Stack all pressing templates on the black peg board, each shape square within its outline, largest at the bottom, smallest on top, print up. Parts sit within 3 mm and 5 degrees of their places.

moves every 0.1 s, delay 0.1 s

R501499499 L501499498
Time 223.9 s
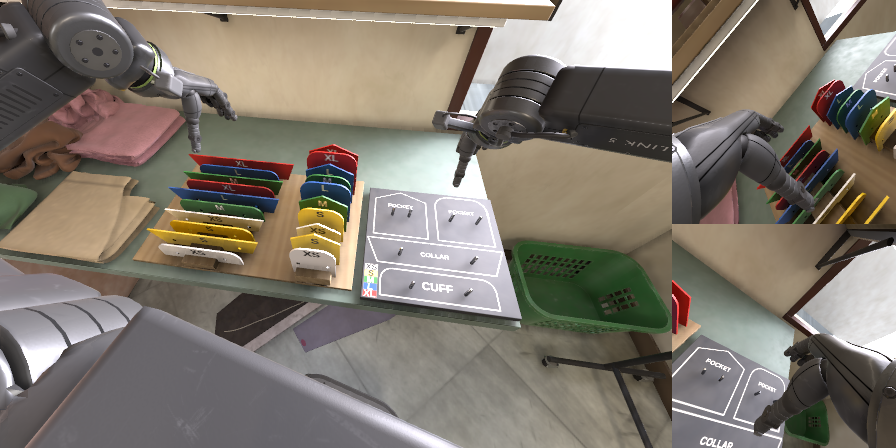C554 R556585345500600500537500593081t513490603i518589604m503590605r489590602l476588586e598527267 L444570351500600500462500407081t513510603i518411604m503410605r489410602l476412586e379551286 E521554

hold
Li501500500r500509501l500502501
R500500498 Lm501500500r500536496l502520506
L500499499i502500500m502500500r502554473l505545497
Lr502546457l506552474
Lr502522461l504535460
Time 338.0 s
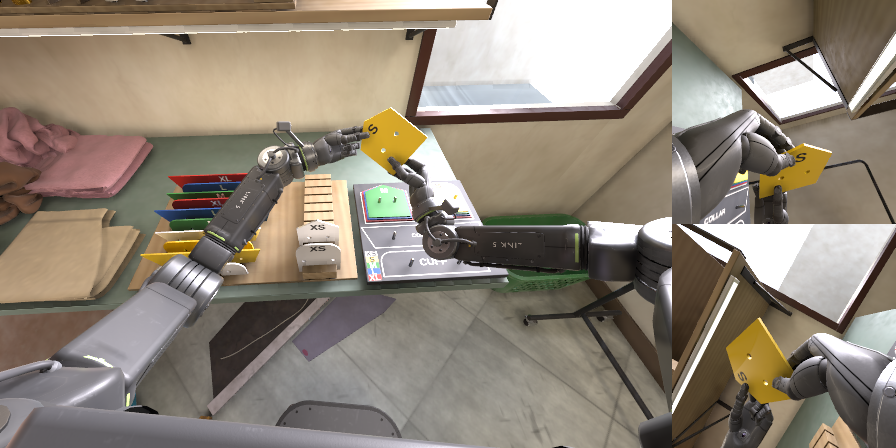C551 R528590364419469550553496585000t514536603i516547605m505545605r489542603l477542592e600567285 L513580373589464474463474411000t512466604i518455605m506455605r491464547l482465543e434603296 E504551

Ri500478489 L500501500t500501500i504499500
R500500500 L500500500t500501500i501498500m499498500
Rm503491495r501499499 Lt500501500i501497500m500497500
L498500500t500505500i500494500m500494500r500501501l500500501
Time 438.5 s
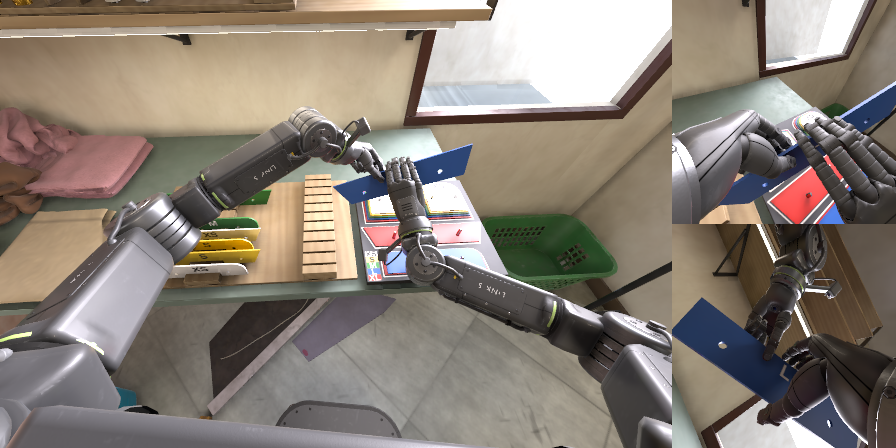C551 R532600358516527595459414531067t513499605i518579605m503579605r489580602l477582589e597599267 L523599362563572470476481405000t512467604i520456605m504456605r492464547l481465542e429580309 E504551

Rt500508500i500497500m500498500r500494500l500493502
Rt500499500i500501500m500496500r500498500l500499500
Rt500503500i500498500m500497500r500496500l500497500
Rt500508500i500496500m500497500r500499500l499499500
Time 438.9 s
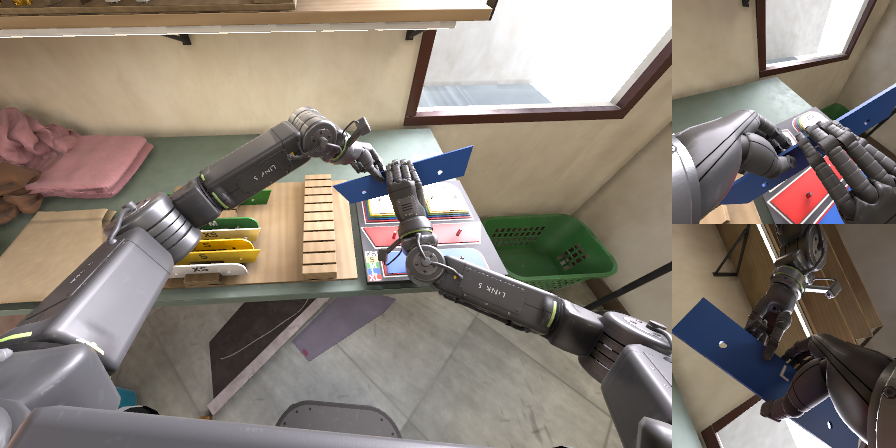C551 R532600358516527595459414531058t513504605i518575606m503574605r489573602l478573592e597599267 L523599362563572470476481405000t512467604i520456605m504456605r492464547l481465542e429580309 E504551

Rt500515500i500493500m500498500r500499500l499499499
Rr500499500l499501499
Rt500514499i500493500m500495499l499500499
Rl499501499
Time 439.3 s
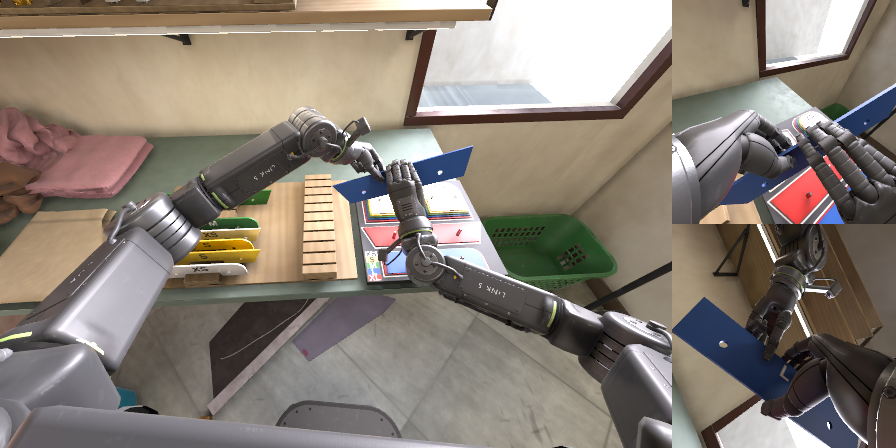C551 R532600358516527595459414531055t513506605i518574606m503573605r489573602l478569593e597599267 L523599362563572470476481405000t512467604i520456605m504456605r492464547l481465542e429580309 E504551

Rr500498500l499501498
hold
hold
R500500499 L501500498t500490496i499505498m500504498
R501501498 L501501498t501500500i500499500m500501500
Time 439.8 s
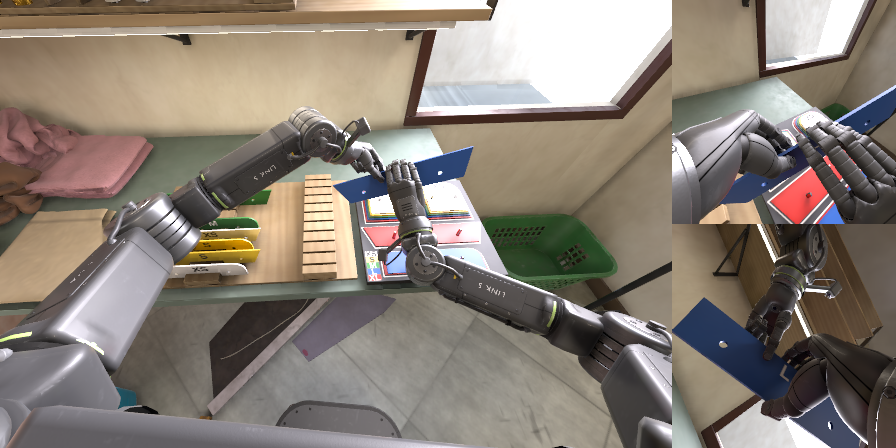C551 R532600359516527595459414531054t513506605i518573606m503573605r489573602l477570591e597599267 L523599362563572470476481405000t512467604i520456605m504456605r492464547l481465542e429580309 E504551

Lt500501500m500499500
L501501499t500501500i500498500m500498500
R500499499 Lt500501500i500498500m500497500
L499499499t500502500i500497500m500497500
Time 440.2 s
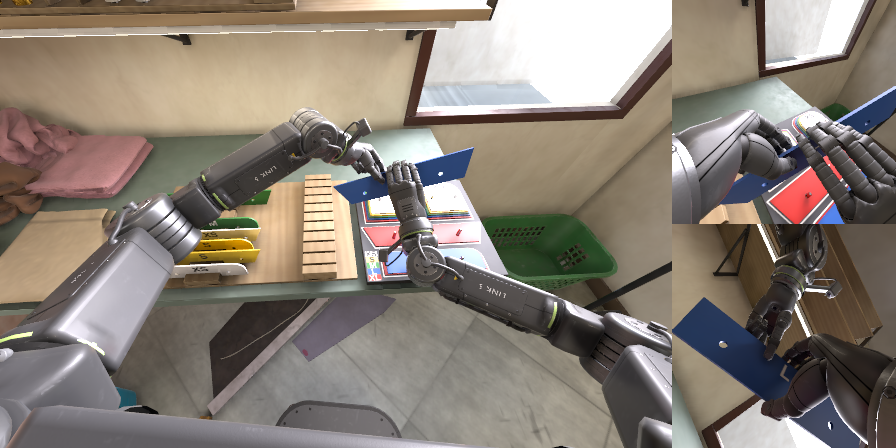C551 R532600358516527595459414531054t513506605i518573606m503573605r489573602l477570591e597599267 L523600362563572470476481405003t512470604i520454605m504454605r492464547l481465542e429581309 E504551

L493492502t500505500i500495500m500494500r500501503l500501503
L485484505i500495500l500501502
L472477510500500501500t500502500m501496500r500502506l501502505
L461475514501499502500r500501503l500501502
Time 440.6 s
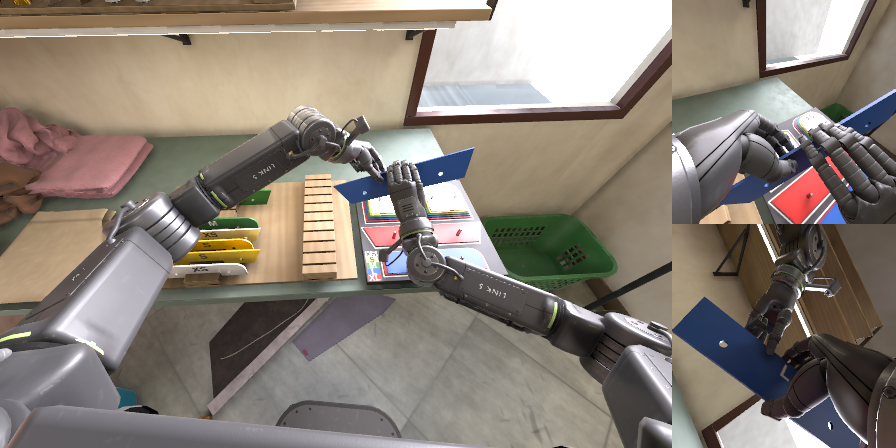C551 R532600358516527595459414531054t513506605i518573606m503573605r489573602l477570591e597599267 L521597363563572470476481405012t512474604i520449605m504449605r492465549l481466545e427579309 E504551

R500500499498500500500 L450484516502499504500l501502503
R502502498495501501500 L443496516504498506500r500500502l501501502
R505504498491501503500 L438507515505498508500l501501502
R507506498487501504500 L436513515505498509500
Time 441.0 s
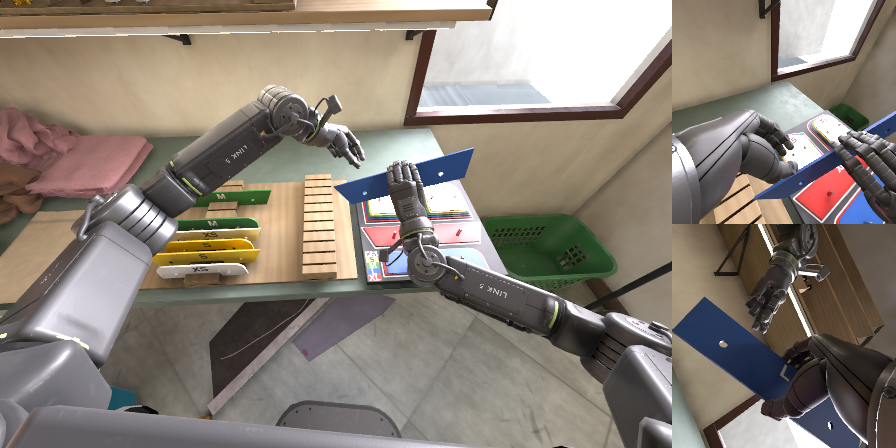C551 R533601358516530594460415534054t513506605i518573606m503573605r489573602l477570591e598598267 L505593369560575473478483404013t512474604i520448605m505448605r492466553l482468548e418575307 E504551

R510507498484502505500 L436515514505498510500r500500502l500500501
R512508498482502506500 L436516514505498510500
R512509498481502506500 L435516512505497511500
R513510498480502506500e510486502 L435516511505497511500l500499501
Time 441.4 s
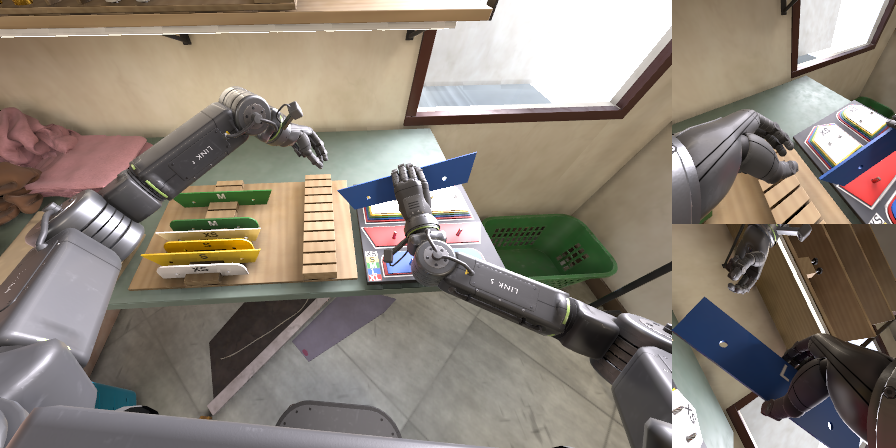C551 R535604358516544588465419547054t513506605i518573606m503573605r489573602l477570591e600597266 L486598374553582478481486403013t512474604i520448605m505448605r492466555l482468549e410575304 E504551

R513509498479503507500e510484504 L434514509505497512500
R513509497478503507500 L434512508505496513500
R514508497478503507500 L434510507505496514500
R514508497478502507500 L434508506504495515500
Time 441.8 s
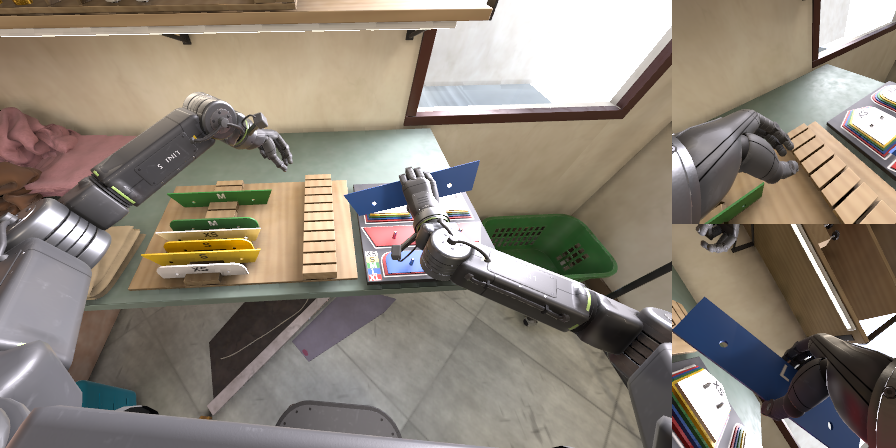C551 R540608357513565575473430566054t513506605i518573606m503573605r489573602l477570591e604592266 L465603378543589485487490401013t512474604i520448605m505448605r492466555l482467550e401573299 E504551

R515507497478502507500 L434507505504495516500
R514506497478502507500 L434506503504495516500
R514506497478503507500 L434506503504495516500
R514505497478503507500 L434507502504495516500
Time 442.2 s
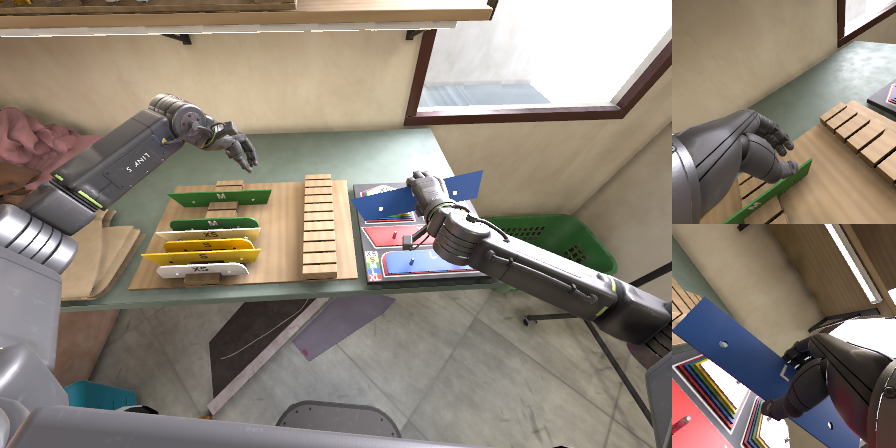C551 R544611356509582556480446582054t513506605i518573606m503573605r489573602l477570591e607586267 L442606381528596492493493400013t512474604i520448605m505448605r492466555l482467550e394571294 E504551

R515505498478503507500 L435511502504494516500
R515505498477503507500 L438516501503494516500
R515506497478503507500e504482507 L446523501503495514500
R515508497478502507500 L457529501502496512500
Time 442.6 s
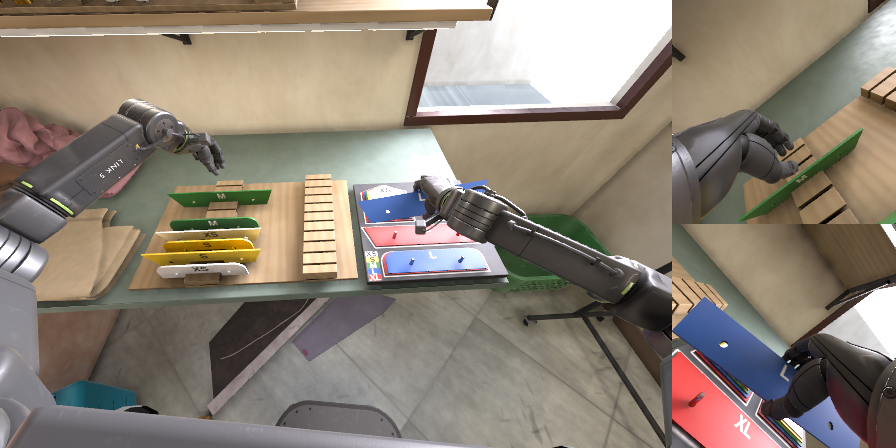C551 R549614355502595531487470594054t513506605i518573605m503573605r489573602l477570591e609580269 L418611382509600498501497400013t512474604i520448605m505448605r492466555l482467550e388569289 E504551

R515513497479502507500 L471530500502498508500
R514519497480502506500 L484526499501499505500
R512526497483502505500 L493516499
R509531498487502504500
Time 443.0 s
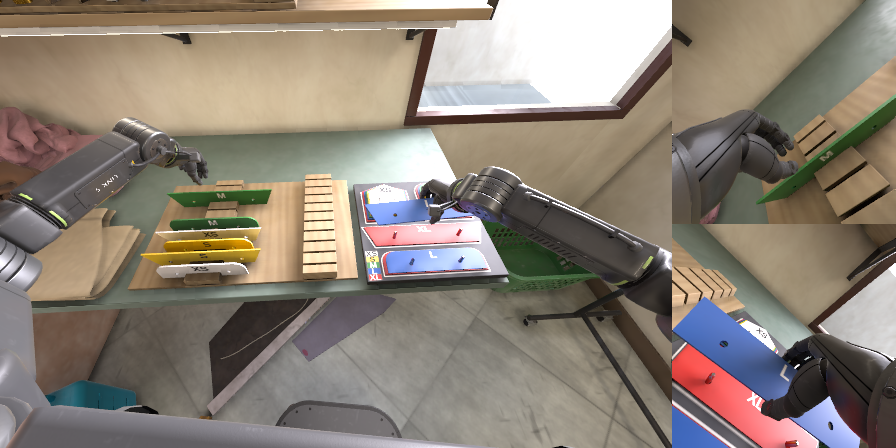C551 R553618353496599510491490599054t513506605i518573605m503573605r489573602l477570591e610577270 L408619383500600499504499400013t512474604i520448605m505448605r492466555l482467550e387571287 E504551

R506530498491501503500
R503524499
R502515499
hold
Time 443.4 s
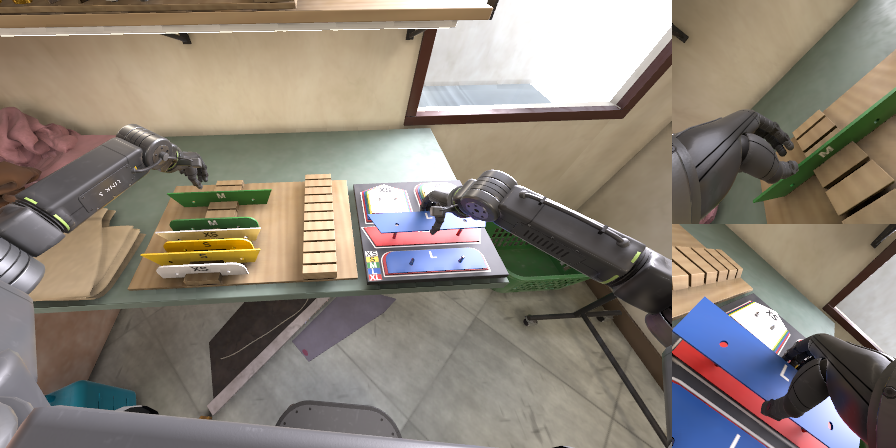C551 R555628352492600497492502600054t513506605i518573605m503573605r489573602l477570591e608579271 L408621383500600500504500400013t512474604i520448605m505448605r492466555l482467550e387572287 E504551

Rt501513499i499494500m501497500r501498500
hold
hold
hold
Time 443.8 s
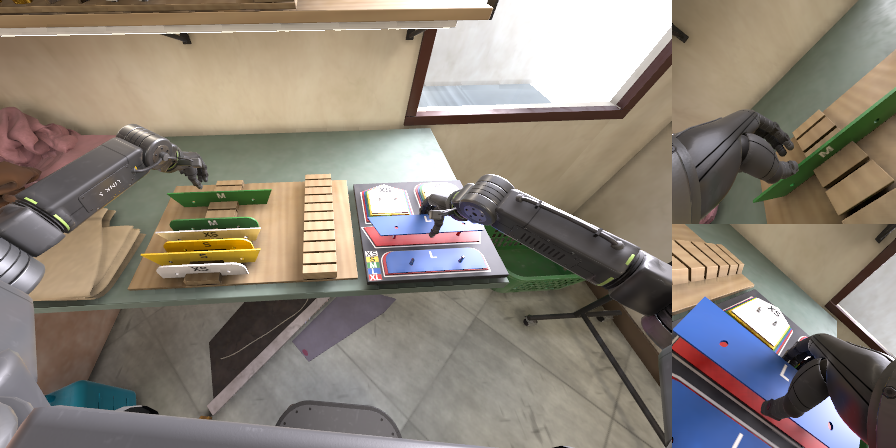C551 R556630353492600497492502600054t513506605i517573605m504573605r490573602l477570591e608580271 L408621383500600500504500400013t512474604i520448605m505448605r492466555l482467550e387572287 E504551

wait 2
R501503498499501500500 L500506498
R501507498498501501500 L500514498
R501512498 L500522498
R501514499 L501525499t500497500i500501500m500502500
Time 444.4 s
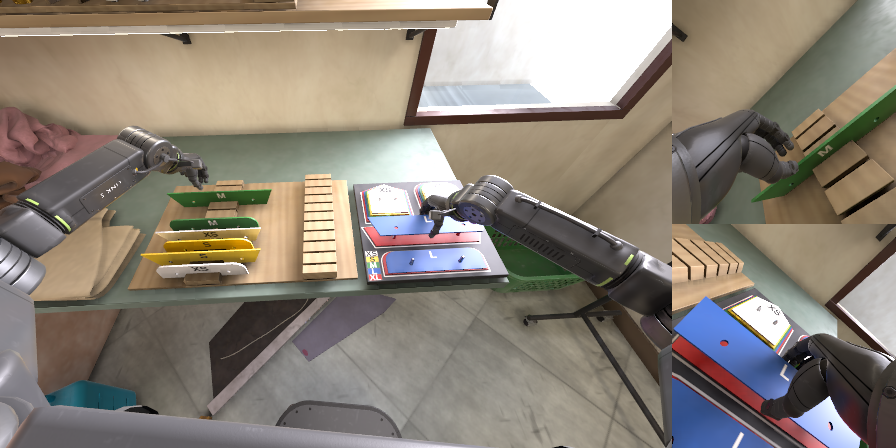C551 R556631352491600496493503600054t513506605i517573605m504573605r490573602l477570591e607581271 L408624383500600500504500400013t512474604i520448605m505448605r492466555l482467550e388573287 E504551

R501515499 L501524499t500495500i500503500m500504500
R500514499t499510500i500495500m500497500r500498500 L501520499m500504500
R500511499t500503500i500498500m500499500r500499500 L501513498t500495500i500504500m500505500
R500508499t500499500i500501500m500501500r500501500l500501500 Lt500495500i500504500m500505500
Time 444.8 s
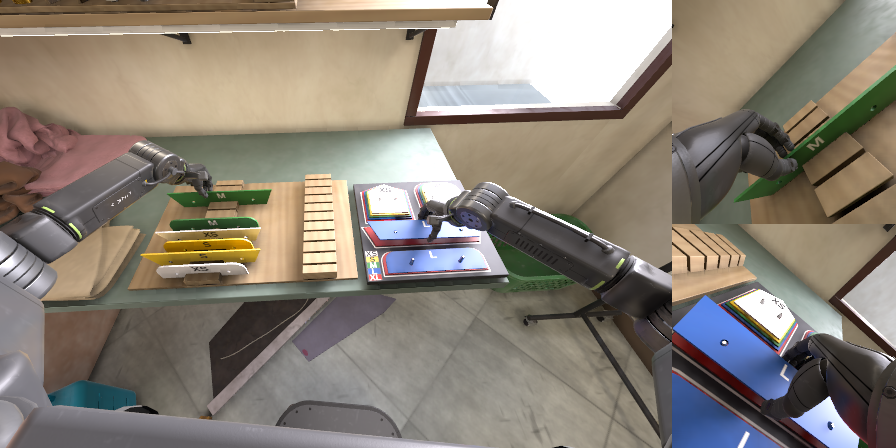C551 R556636352491599495493504600054t513506605i517573605m504573605r490573602l477570591e607582270 L408631383500600499504499400007t512470605i520450605m505451605r492466555l482467550e389575288 E504551

Rt500499500i500502500m500502500r500502500l500502500 Lt500495500m500505500
Rt500499500i500502500m500502500r500503500l500503500 Lt501500500i500504500m499500500
Rt500498500i500503500m500503500r500503500l500503500 Lt500500499i500504500
Rt500494500i500505500m500505500r500505500l500507499 L500500499t501493498i500501500m500503499
